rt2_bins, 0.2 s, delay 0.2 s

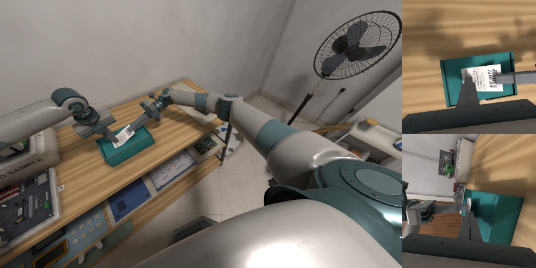R 674 110 102, -27 90 -34, 10 -33 -94, 0. L 650 191 90, 16 -6 -99, 30 -95 10, 0. Base. Head -24 50. Camera 126 -30 608, 58 -26 -77, -40 -92 0

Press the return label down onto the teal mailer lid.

0 128 128 130 127 129 128 231 128 128 128 128 128 128 255 128 128 128 128 128
